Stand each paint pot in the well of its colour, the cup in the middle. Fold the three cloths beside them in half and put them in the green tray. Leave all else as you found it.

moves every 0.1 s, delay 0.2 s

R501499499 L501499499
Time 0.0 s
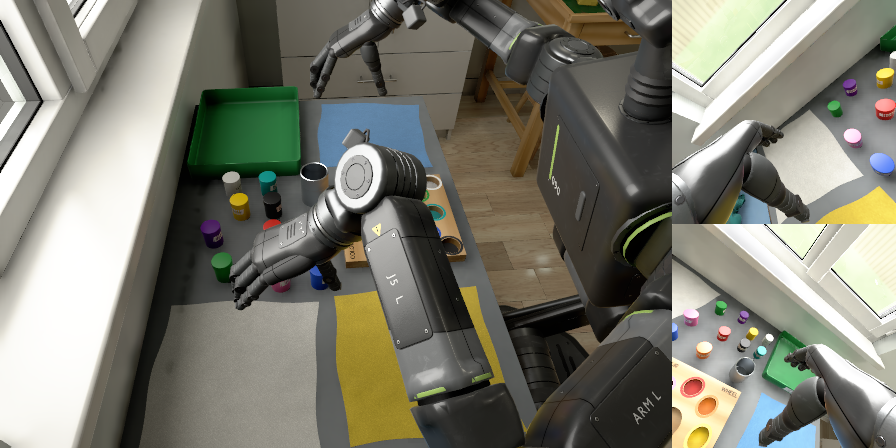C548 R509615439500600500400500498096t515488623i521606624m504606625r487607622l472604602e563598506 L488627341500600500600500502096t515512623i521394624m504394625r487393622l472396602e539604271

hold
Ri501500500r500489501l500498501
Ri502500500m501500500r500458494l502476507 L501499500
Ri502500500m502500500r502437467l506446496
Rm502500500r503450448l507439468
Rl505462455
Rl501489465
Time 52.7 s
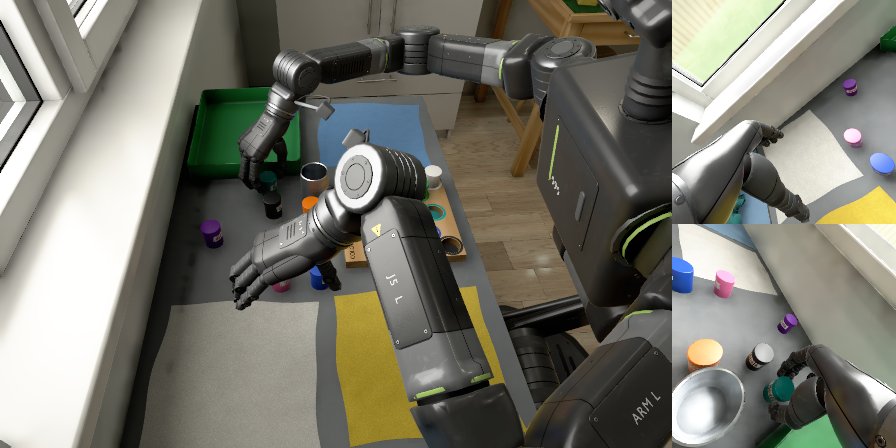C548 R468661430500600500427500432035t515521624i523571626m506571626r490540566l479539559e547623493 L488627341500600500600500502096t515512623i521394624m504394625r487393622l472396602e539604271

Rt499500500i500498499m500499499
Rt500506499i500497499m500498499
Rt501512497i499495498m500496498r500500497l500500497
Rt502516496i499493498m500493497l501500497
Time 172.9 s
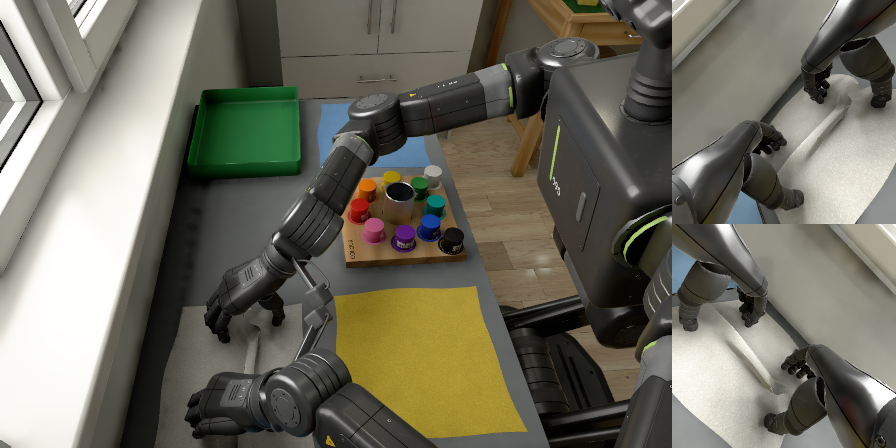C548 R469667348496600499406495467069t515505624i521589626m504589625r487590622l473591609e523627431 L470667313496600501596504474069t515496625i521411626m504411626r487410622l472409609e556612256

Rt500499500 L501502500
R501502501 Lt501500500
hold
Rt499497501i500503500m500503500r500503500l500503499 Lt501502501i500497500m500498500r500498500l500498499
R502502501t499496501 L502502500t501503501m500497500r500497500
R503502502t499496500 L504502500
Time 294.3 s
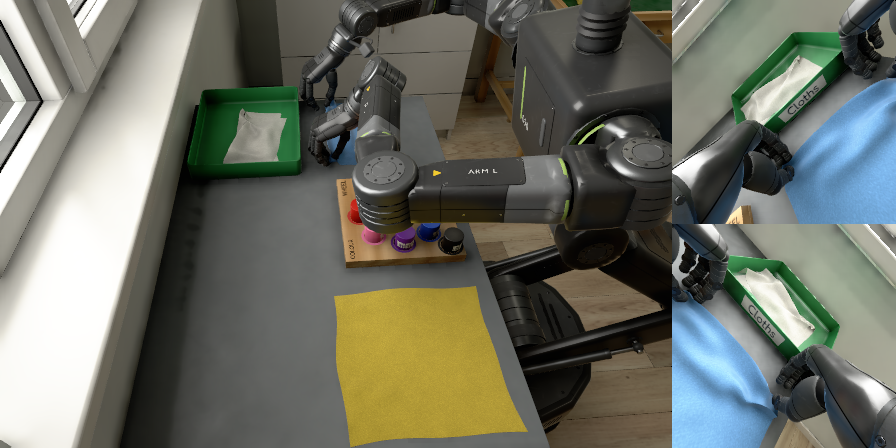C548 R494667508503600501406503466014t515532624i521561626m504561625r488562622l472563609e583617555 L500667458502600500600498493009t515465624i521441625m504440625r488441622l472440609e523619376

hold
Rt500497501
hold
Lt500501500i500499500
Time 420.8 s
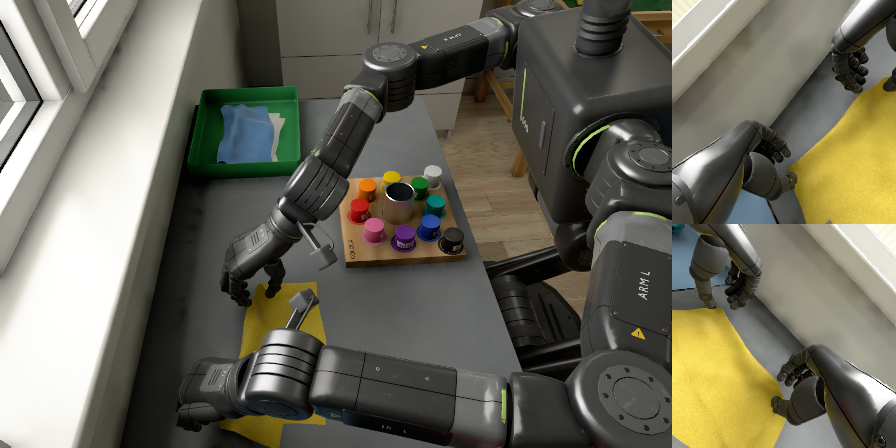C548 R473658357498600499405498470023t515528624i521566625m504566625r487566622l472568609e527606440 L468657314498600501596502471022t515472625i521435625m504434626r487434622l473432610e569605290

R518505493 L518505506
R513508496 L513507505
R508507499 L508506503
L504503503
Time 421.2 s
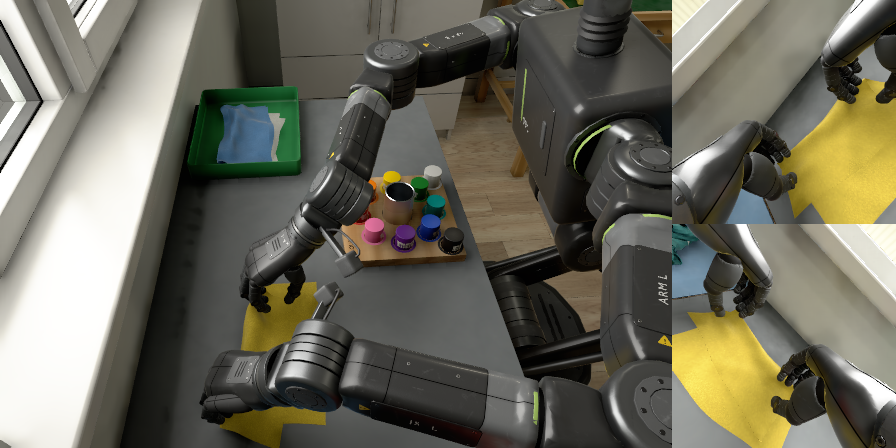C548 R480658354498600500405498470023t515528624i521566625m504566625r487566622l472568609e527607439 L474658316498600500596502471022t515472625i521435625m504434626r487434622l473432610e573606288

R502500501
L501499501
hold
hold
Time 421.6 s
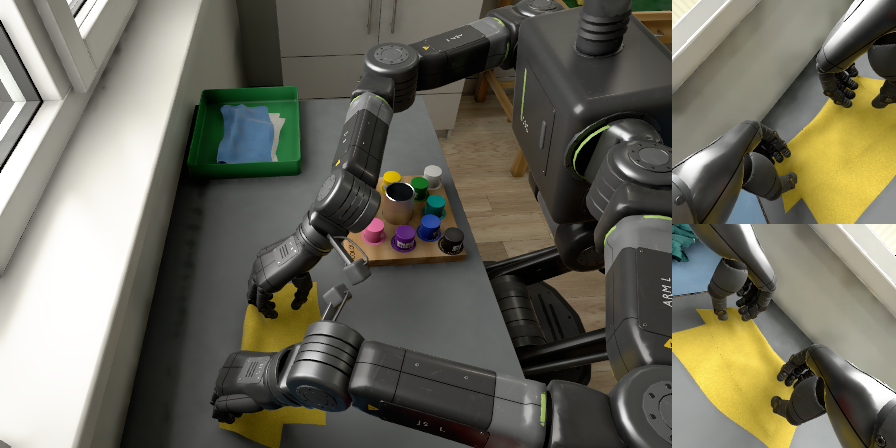C548 R482661354498600500405498470023t515528624i521566625m504566625r487566622l472568609e528608439 L476660317498600501596502471022t515472625i521435625m504434626r487434622l473432610e575606288

R501499501499499500500
R501501501 L501501501
R500505501500500500500 L501505501
R501508501 L501509501
R501509501 L501511500
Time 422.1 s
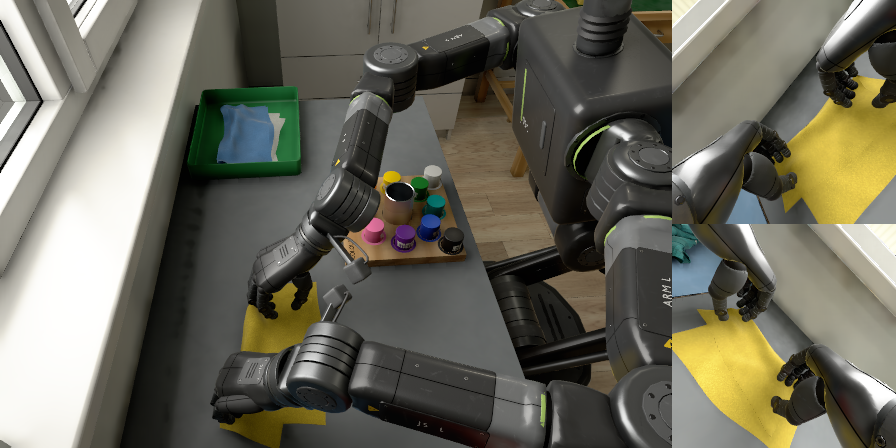C548 R482661354498600499405498469023t515528624i521566625m504566625r487566622l472568609e527609440 L476661317498600501596502471022t515472625i521435625m504434626r487434622l473432610e575606288

R501509501 L501510501
R501508501 L501507501
R502505501 L501505501
R501503501e502509498 L501503501
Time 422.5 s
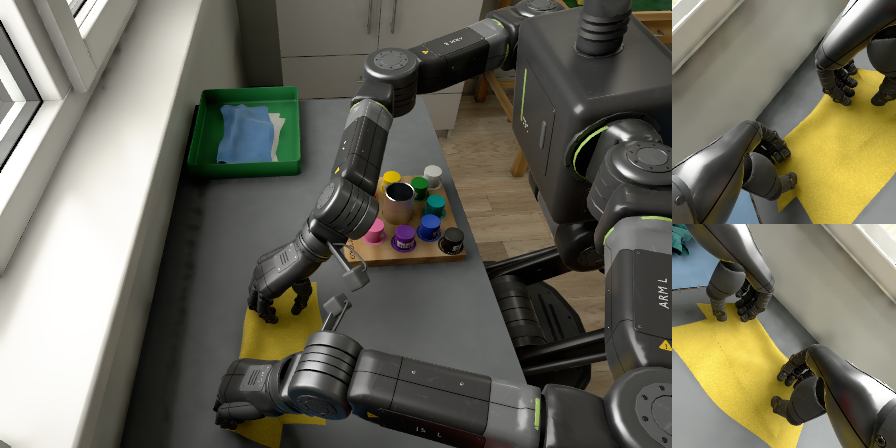C548 R482666354498600499405498469023t515528624i521566625m504566625r487566622l472568609e528611439 L476666317498600501596502471022t515472625i521435625m504434626r487434622l473432610e575607288

Re502509498
hold
hold
hold
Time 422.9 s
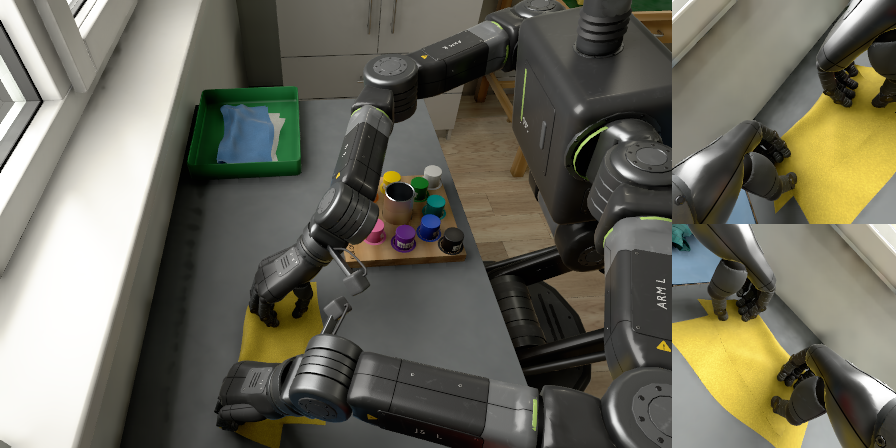C548 R482667354498600499405498469023t515528624i521566625m504566625r487566622l472568609e528614439 L476667317498600501596502471022t515472624i521435625m504434626r487434622l473432610e574608288

R502499502 L503500502
R503498503500499500500 L505499503
R504498505500498500500t499500501 L508499504
R504498505500498500500 L510499505500499500500
R505498506500498500500 L512499506500498500500
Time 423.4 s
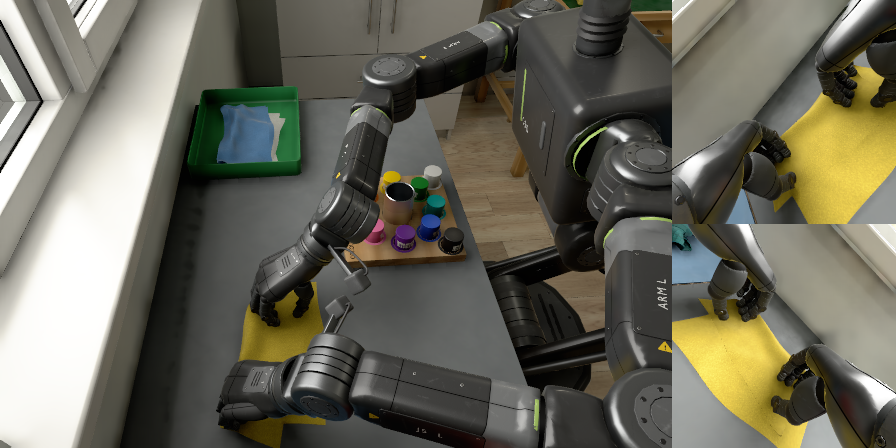C548 R483667354498600499405498468022t515528624i521566625m504566625r487566622l472568609e527614440 L478667317498600501596502471021t514471624i521435625m504434626r487434622l473432610e576608287

R506499506500497500500 L512499506t501501500
R506499507 L512499506500499500500
R506499506500497500500t500499499 L512499506500498500500
R505499506 L512499506t501502500
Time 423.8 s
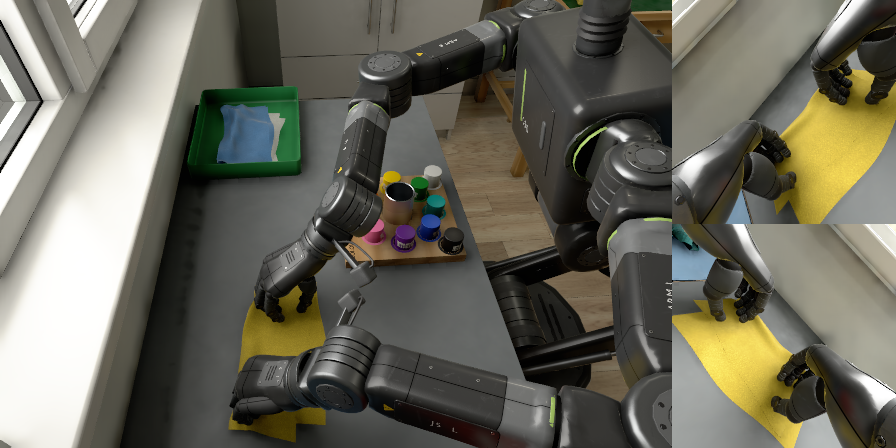C548 R485667356498600499406498465022t515529625i521566625m504566625r487566622l472568609e526614444 L482667319498600501596502473021t515471624i521435625m504434626r487434622l473432610e579607286

R505499505499498500500 L510499504500499500500
R504499504499498500500 L508499504t501502501
R503499503 L505499503500499500500
L503499502
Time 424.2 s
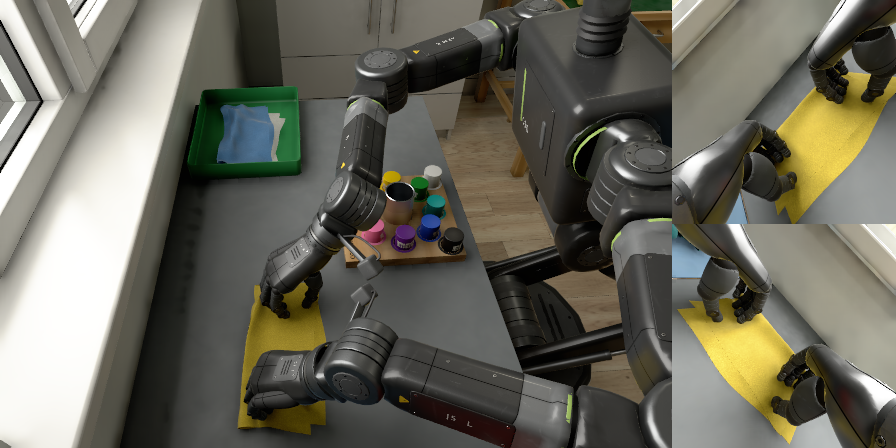C548 R486667358498600499408498462023t515528624i521566625m504566625r487566622l472568609e524615447 L486667321498600501597502475022t515472624i521435625m504434626r487434622l473432610e582607285

Rt500500501 L502499501
hold
hold
R501499502 L503499502
R502499503500499500500 L504499503
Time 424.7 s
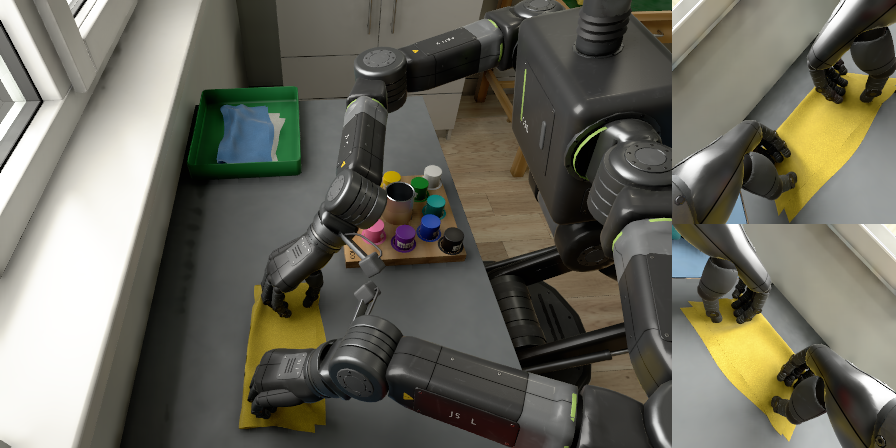C548 R487667358498600499408498462022t515529625i521566625m504566625r487566622l472568609e524615448 L487667321498600501597502475022t515471625i521435625m504434626r487434622l473432610e583607285

R503499504t501499500 L506499504
R504499505500498500500 L508499505
R504499506 L510499505500499500500
R504499506500498500500 L510499505
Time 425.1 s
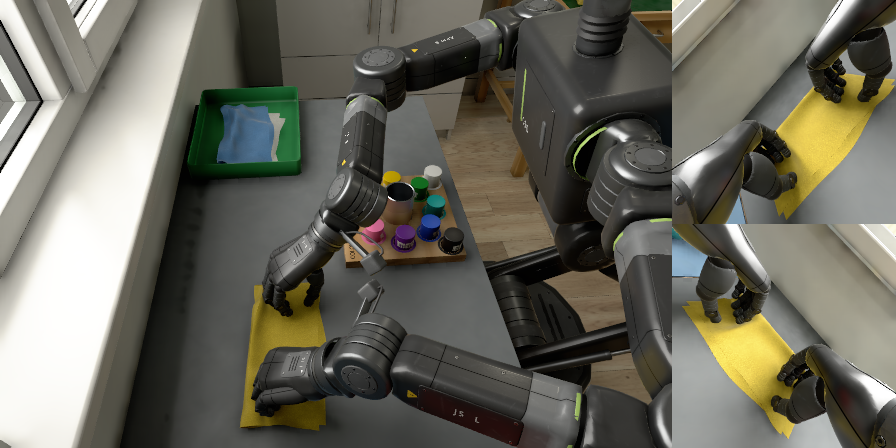C548 R488667360499600499408498460022t516529624i521566625m504566625r487566622l472568609e524615449 L489667322498600501597502475022t515472625i521435625m504434626r487434622l473432610e584607285

R504499504t499499500 L508499505500499500500t500502500
R503499504 L506499504
R502497503t499498500 L504497503
R501495502 L502496502
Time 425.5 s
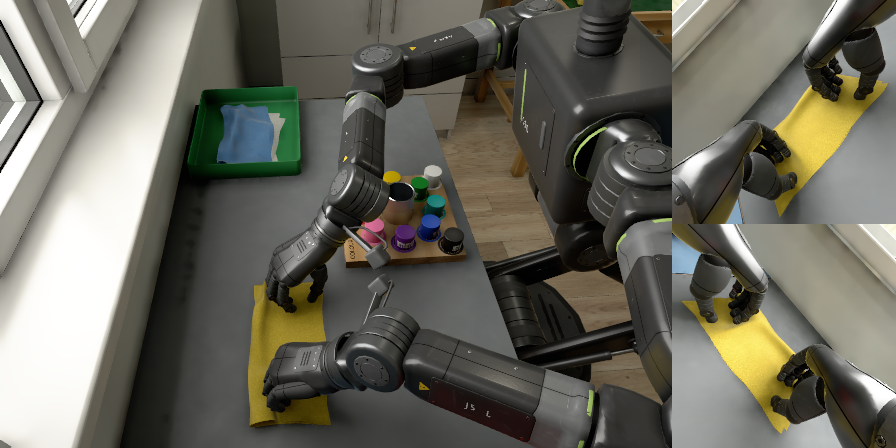C548 R489667361499600499409498458022t515529624i521566625m504566625r487566622l472568609e523615452 L492667324498600501597502477022t515472624i521435625m504434626r487434622l473432610e586607284

Rt499499500 L501496501
Rt500501500 Lt500499500
hold
hold
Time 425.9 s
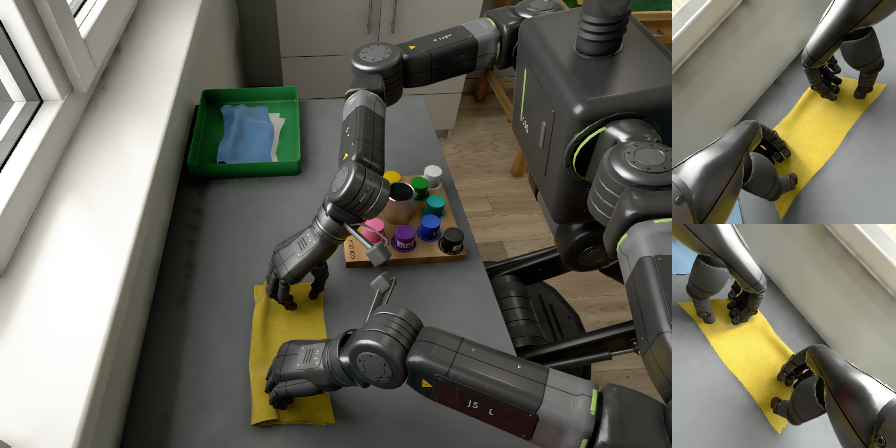C548 R489666361499600499409498458023t515528624i521566625m504566625r487566622l472568609e523614452 L492666324498600501597502477023t515472625i521435625m504434626r487434622l473432610e587607284

R499493501 L498493500500499500500
R495487502500502500500t500497500i500503500m500503500r500503500l500503500 L494487499t500503500i500497500m500497500r500497500l500497500
R489485504500503500500t500494500i500506500m500506500r500506500l500506500 L488485497499498499500t500506500i500494500m500494500r500494500l500494500e489495502
R483488505501503499500m500505500 L482487494499497499500t500505500
R477491506501504499500 L477491492500497499500
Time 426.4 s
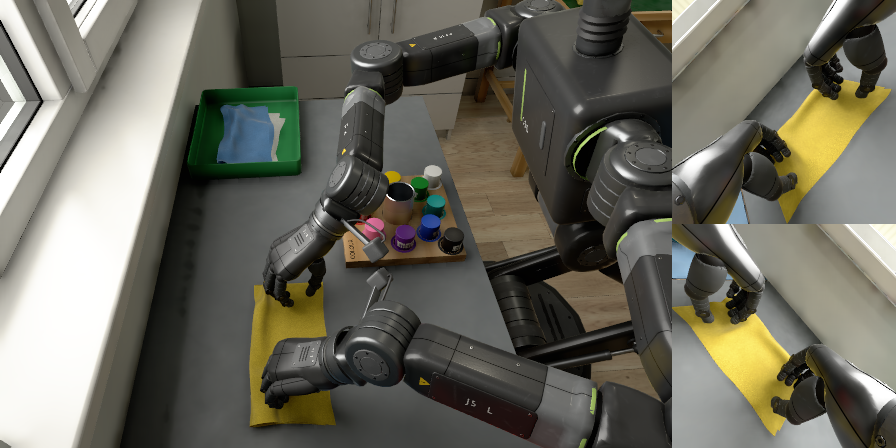C548 R486662362499600499408498461028t515526624i521568625m504569625r487568622l472570609e523612452 L490663323499600500598501478028t515475625i521432625m504432626r487431622l473429610e585606285

R475494506500504499500 L475495492500497499500
R475496507500504499500e503495493 L475496491499497499500
R478497507500504499500 L478496492499497499500
R481497505500503500500 L481496493500497500500
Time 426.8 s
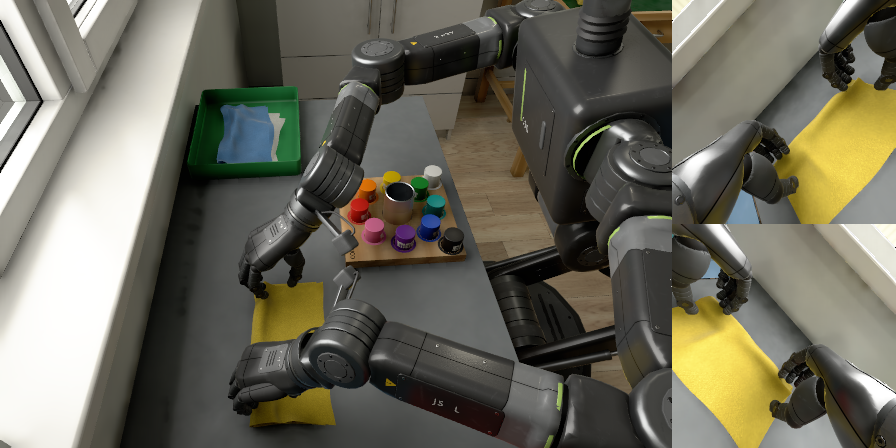C548 R477660364501600500406501465034t515523624i521571625m504571625r487572622l472573609e523611450 L481661320501600500598499482033t515477624i521429625m504428626r487428622l473426610e578605286

R486499504500503500500 L486498495500498500500
R492498503 L492498497
hold
hold
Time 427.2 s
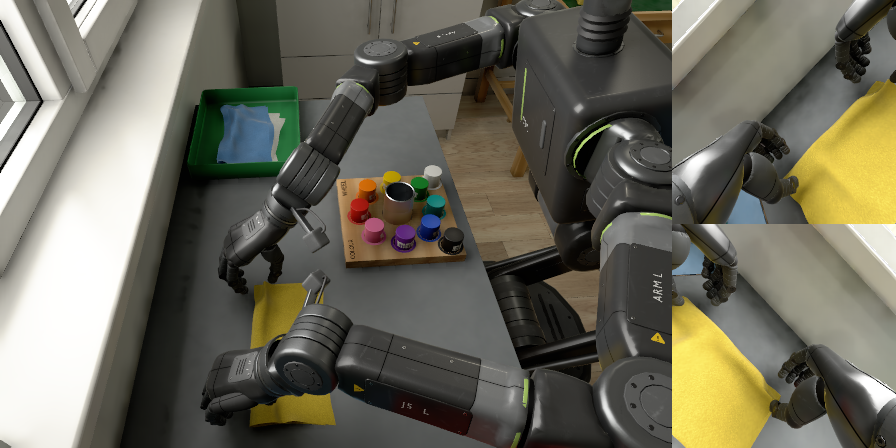C548 R470660366502600500405502469034t515522624i521571625m504571625r487572622l472573609e524610447 L473660317502600500599498486034t515477624i521429625m504428626r487428622l473426610e571605289

hold
hold
L501499501
R502501501 L502500501
R503503500 L504502500
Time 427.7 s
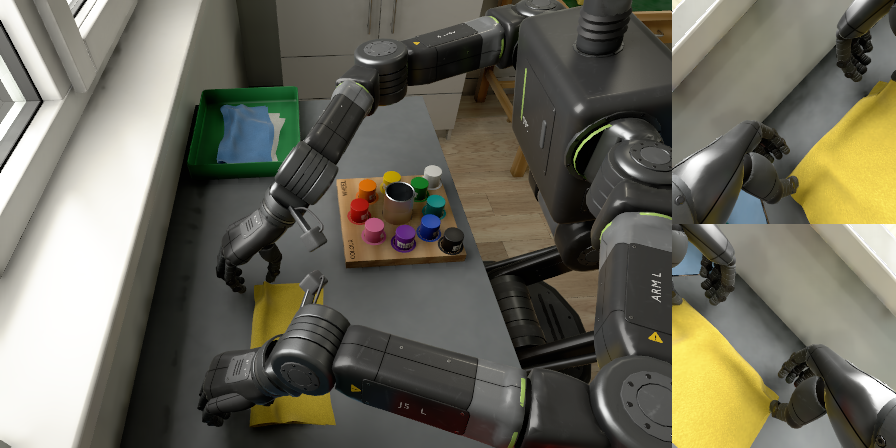C548 R469660366501600500405501469034t515522624i521571625m504571625r487572622l472573609e524610447 L473660317502600500599498486034t515477624i521429625m504428626r487428622l473426610e571605289

R504505500 L506506500
R504508500 L506509500
R503510501 L504510501
R502510501 L503509501
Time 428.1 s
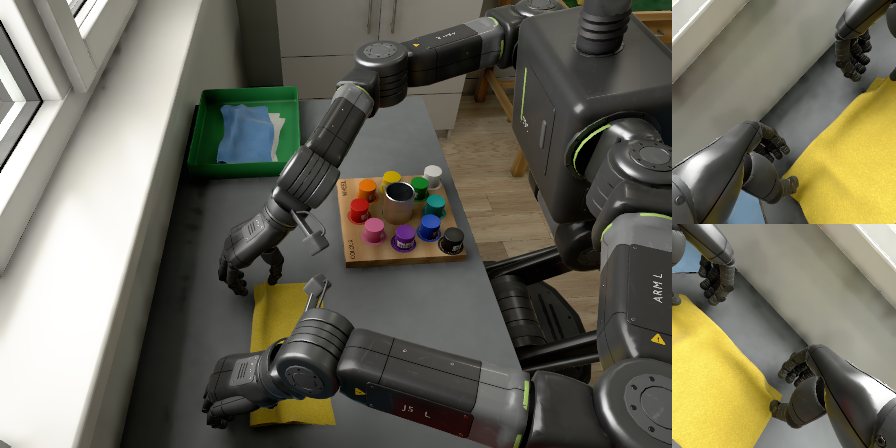C548 R471662365501600500405501469034t515522624i521571625m504571625r487572622l472573609e524611447 L474663316501600500599499485034t515477624i521429625m504428626r487428622l473426610e572606289

R502508501 L502508501
R502506501 L501506500
R501503501 L501504500
R501502501
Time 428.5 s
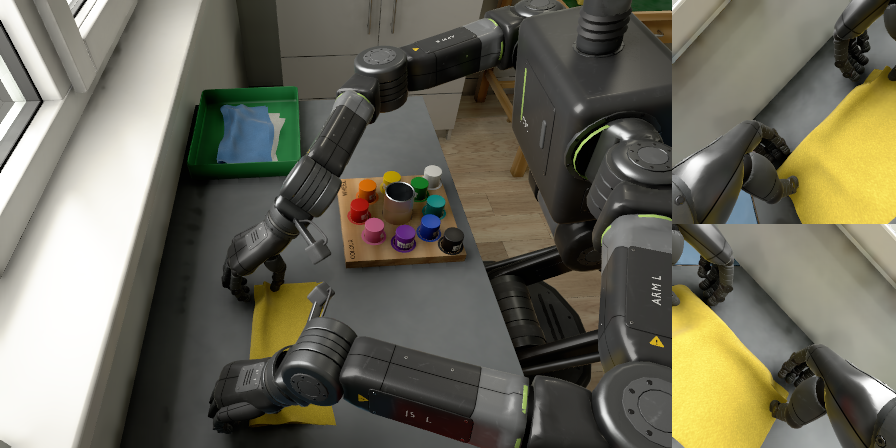C548 R471666365501600500405501469034t515522624i521571625m504571625r487572622l472573609e525614447 L475667316502600500599498485034t515477624i521429625m504428626r487428622l473426610e572607289

R501501501 L501500501
hold
hold
Lt500501500
Rt500506500i500495500m500495500r500494500l500495500 Lt500494500i500504500m500506500r500505500l500503500
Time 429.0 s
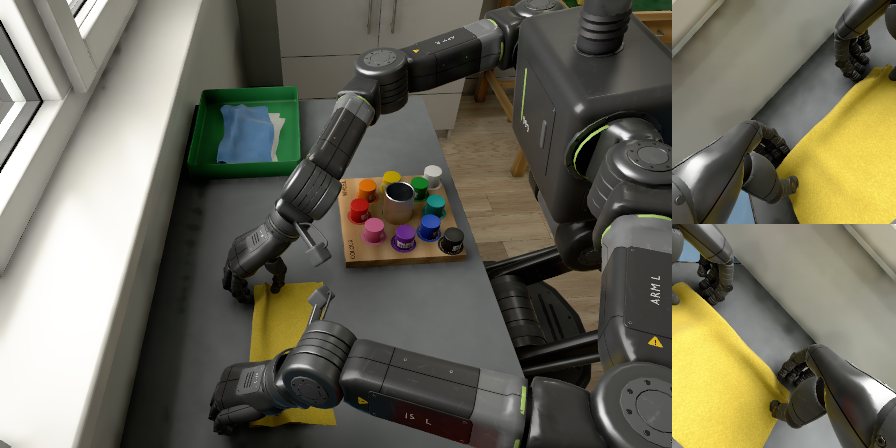C548 R471667365501600500405501469034t515523624i521571625m504571625r487572622l472573609e525614447 L475667316502600500599498486033t515477624i521429625m504429626r487428622l473426610e572607289

hold
Ri500495500m500495500r500494500l500495500 Li500504500m500506500r500505500l500504500
Rt500505500i500495500m500495500r500494500l500495500 Lt500494500i500504501m500506500r500506500l500505500
Rt500505500i500495500m500495500r500494500l500495500 Li500504501m500506500r500505500l500505500
Rt500505500i500495500m500495500r500494500l500495500 Lt500494500i500505500m500506500r500506500l500506499
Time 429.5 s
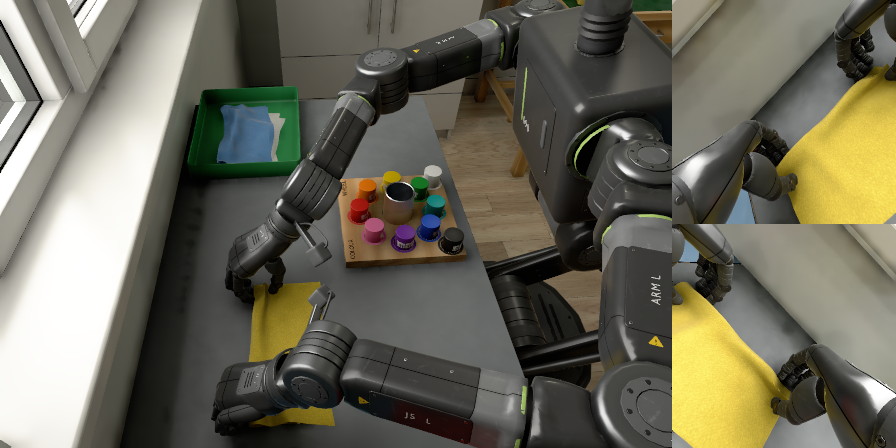C548 R471667365501600500405501469023t515528625i521565626m504565625r487564622l472567609e525614447 L475667316502600500599498486023t515473625i521433625m504436626r487435622l472431610e572607289

Rt500506500i500494500m500495500r500494500l500495500 Lt500493499i500508499m500506499r500506500l500506499
Rt500506500i500494500m500495500r500494500l500495500 Lt500493499i500507499m500506499r500506500l500506500
Rt500506500i500494500m500495500r500494500l500495500 Lt500493500i500506500m500505500r500506500
Rt500507500i500494500m500494500r500494499l500495500 Li500505500m500505500r500506500l500505500
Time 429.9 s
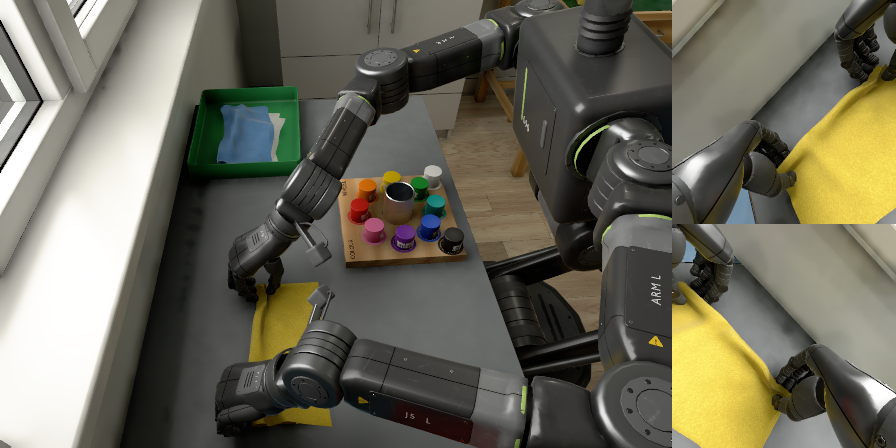C548 R471667365501600500405501469013t515532625i521559626m504560625r487557622l472561609e525614447 L475667316502600500599498486012t515469625i521440625m504442625r487442622l472437609e572607289

Rt500508499i500494499m500494499r500494499l501495500 Lt500493500i500506500m500506500r500506500l500506500
Rt500508499i500493499m500494499r500494500l501494500 Lt500491499i500507499m500507499r500506500l500505500
Rt500508499i500494499m500493499l500494500 Lt500495499i500508499m500508499r500505499l500505500
Rl500495500 Li500508499l500506500
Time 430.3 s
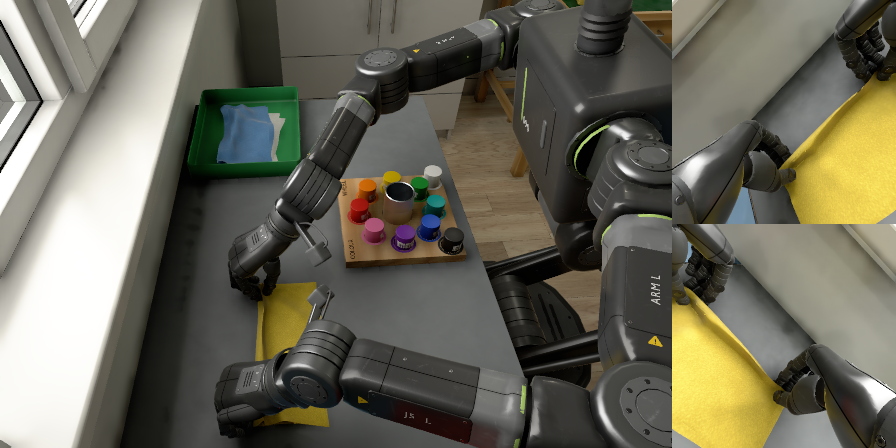C548 R471667365501600500405501469000t515538625i521552626m504555626r487549622l472554609e525614447 L475667316502600500599499486003t515464626i521445626m504447627r487450622l472445609e572607289

Rt501505499i499497499m500497499 Lt500493498i500505498m501503498
Rt501510497i499494498m501496498 Lt500487497i499505498m501504498
Rt501514495i499492497m501495497 Lt501483495i499507497m501505497
hold
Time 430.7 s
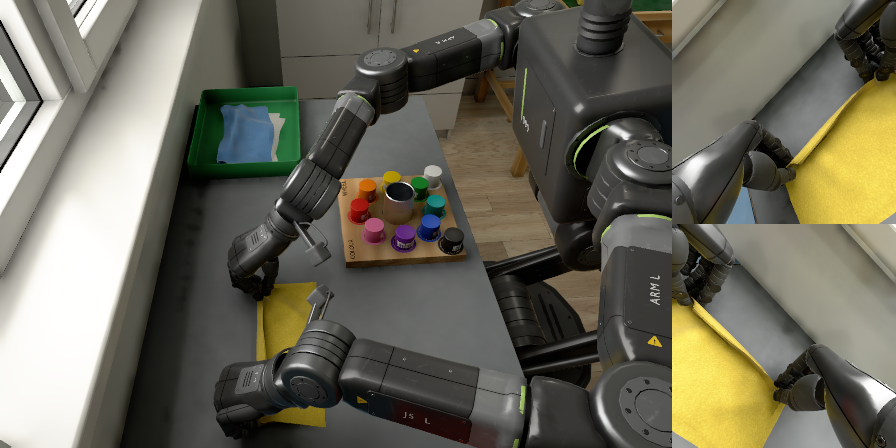C548 R471667365501600500405501469000t514538626i521551626m504553626r487547622l472549609e525614447 L475667316501600500599499485001t515464626i522447626m504449627r487453621l472451609e572607289

Li499508497
L501500501
R501500501
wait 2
L501500501
hold
R500500501
L500500501
hold
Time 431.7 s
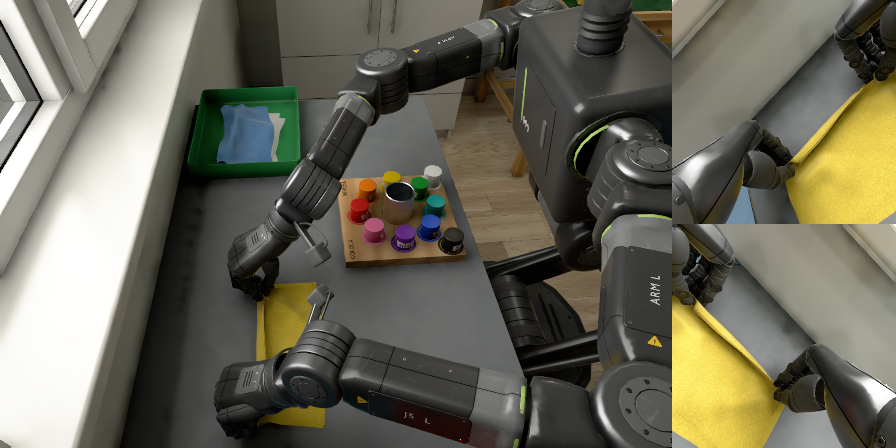C548 R471667365501600500405501469000t515539625i522551626m504552626r487547622l472549609e525614447 L475667316501600500599499486000t515462625i521446626m504448627r487453621l472451609e572607289

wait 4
R500499501
L500500501
hold
hold
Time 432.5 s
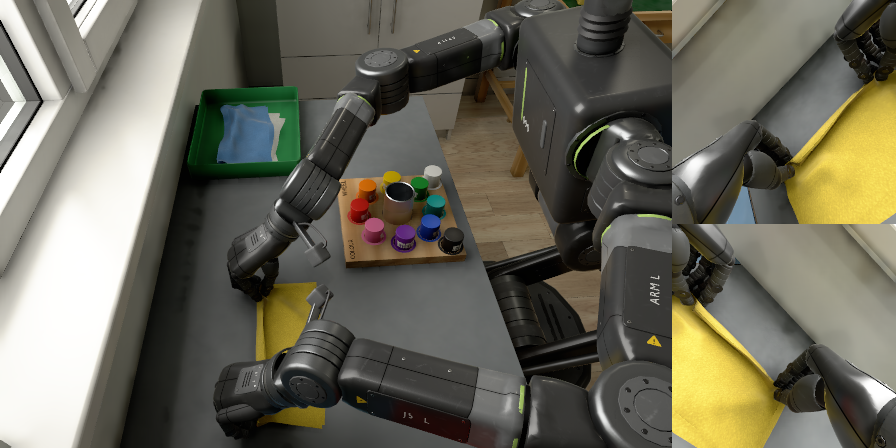C548 R470667365501600500405501469000t515539625i522551626m504552626r487547622l472549609e525614446 L474667316502600500599498486000t515462625i521446626m504449627r487453621l472451609e572607289

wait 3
R500500502
hold
hold
R500497501t501516495i498491497m500496498 L501497501t501484495i499510497
R500494501t503525490i498486494m500493497 L501494501t502475491i499514495m501508496
R501491501t504532485i497482492m501491496 L501491501t503468485i498518492m501511494
R503489501t504532485 L502489501i498518492
R503487501 L502487501t503468485
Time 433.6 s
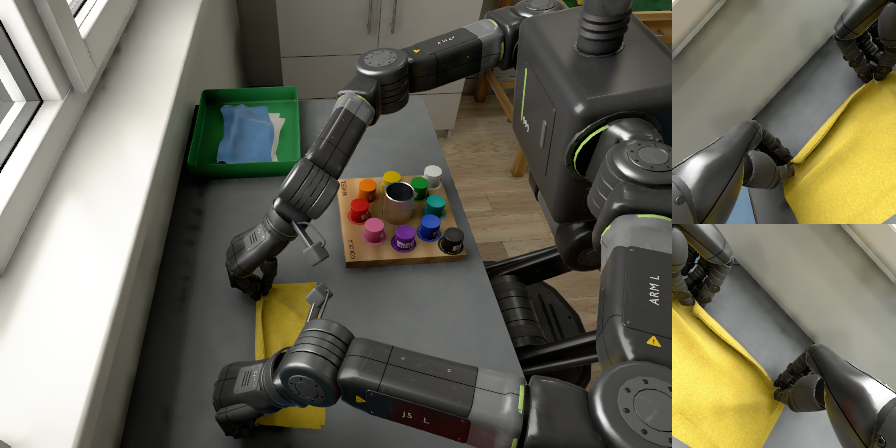C548 R470666365501600500405501470000t515540625i522552626m504551626r487547622l472549609e525614446 L474666316502600500599498486000t515461625i521447626m504449627r487453621l472451609e572607289

R503486501 L502486501500500501500
R503486501500500501500 L503486501i494515493
R504486501e499491500 L504486501t503471486
R504486501e499491500 L504486501
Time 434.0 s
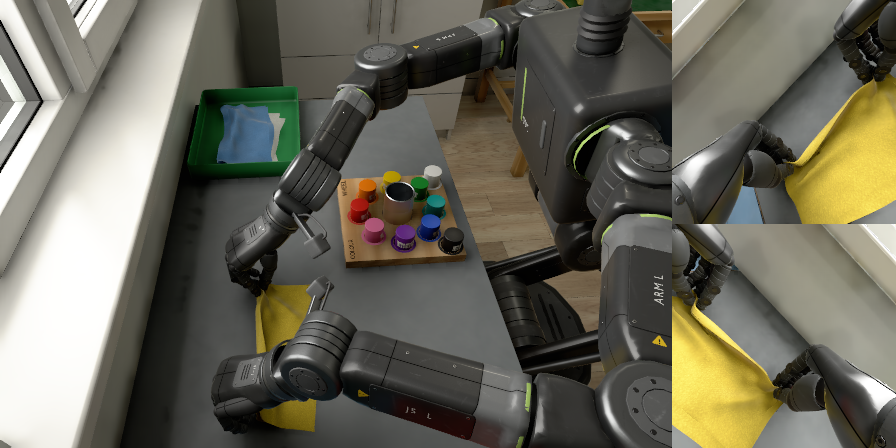C548 R471662365501600500405501469000t516541625i524551626m505551626r487547622l472549609e524612447 L475662317501600500599499485000t515458625i525449626m504450626r487453621l472451609e573606288

R505487501e500493500 L505487501
R505488501e500495500 L505488501500500501500
R504489501e501495500 L504488501
R504491501 L503490501
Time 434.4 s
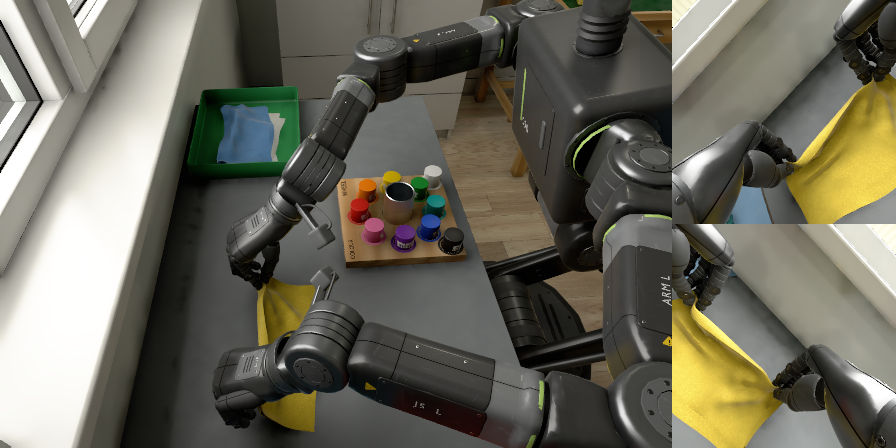C548 R472656365500600500405500469000t516541625i524551626m505551626r487547622l472549609e524608448 L476656317501600500599499486000t516458625i526449626m504450626r487453621l472451609e575605288

R503492501 L502492501
L502496501
R501497501499500501500
hold
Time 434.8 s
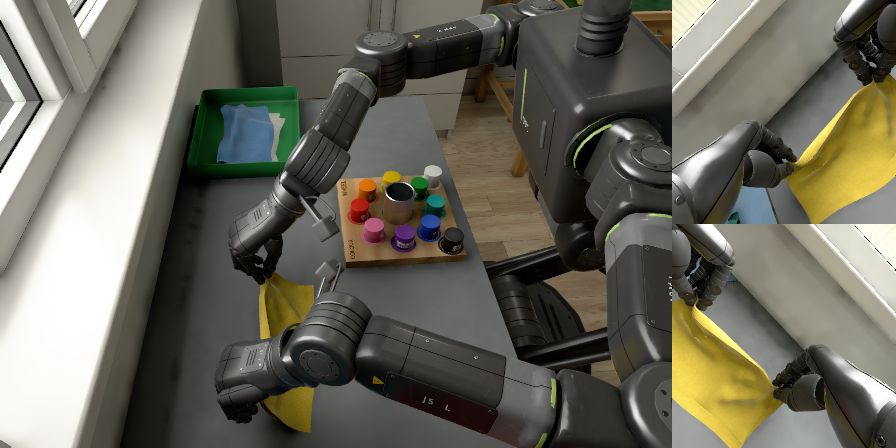C548 R473653365500600500405500469000t516541625i524551626m505551626r487547622l472549609e524606448 L477653317500600500599500486000t516458625i526449626m504450626r487453621l472451609e575604287

hold
hold
R502494501 L503493501
R504489502 L504488501
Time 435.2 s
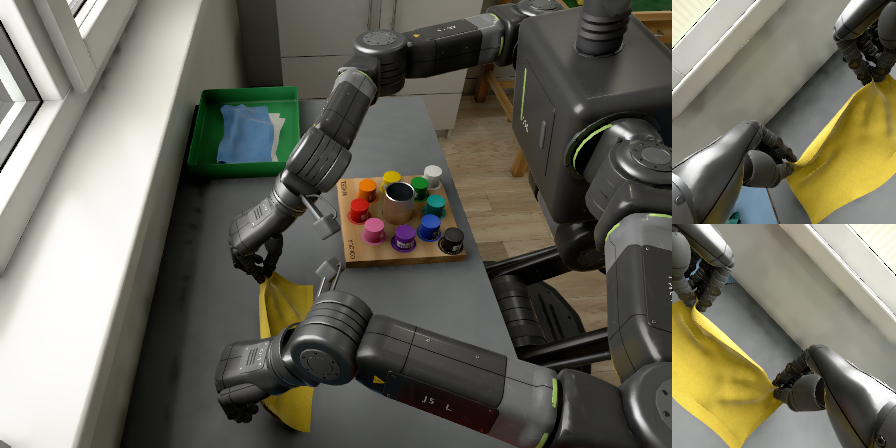C548 R473653365500600499405499469000t516541625i524551626m505551626r487547622l472549609e523606449 L477653317500600500599500486000t516458625i526449626m504450626r487453621l472451609e576604287

R505485502 L504485501
R505485501 L504485502
R504485501 L504484501
R505484501 L505483501
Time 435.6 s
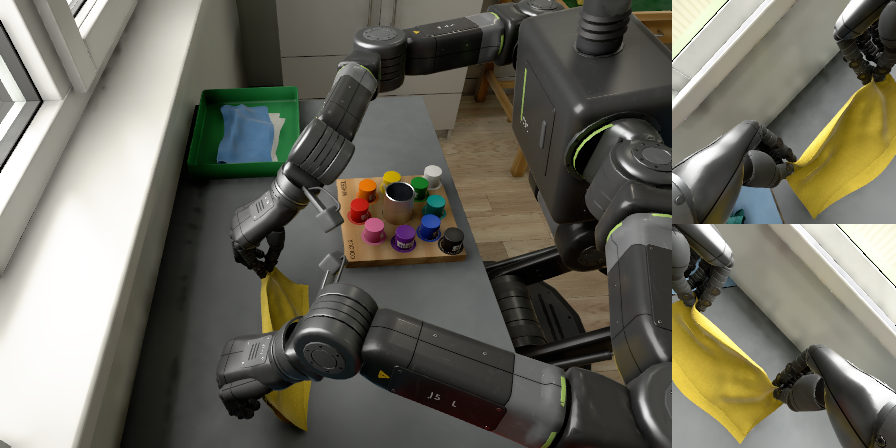C548 R474648365500600499405499469000t516541625i524551626m505551626r487547622l472549609e523605449 L478649317500600500599500486000t516458625i526449626m504450626r487453621l472451609e576604287

R505482501e501484498 L505482501
R505480501e502479499 L505480501
R505479503e501481499 L505479502
R505480504 L505480504
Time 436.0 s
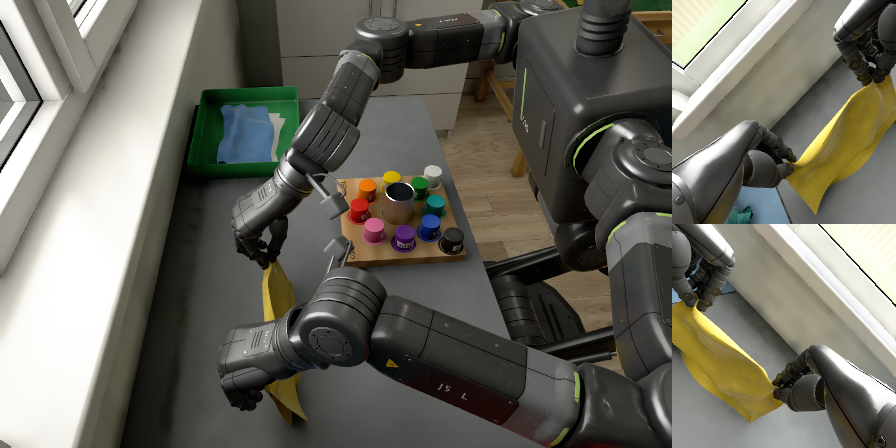C548 R476641365499600499405499469000t516541625i524551626m505551626r487547622l472549609e523598450 L480641317500600500599500486000t516458625i526449626m504450626r487453621l472451609e578602287

R504479506 L504479506
R504478507 L503478507e497492501
R503478510e500484504 L503477510
R502478512e501480507 L502478512
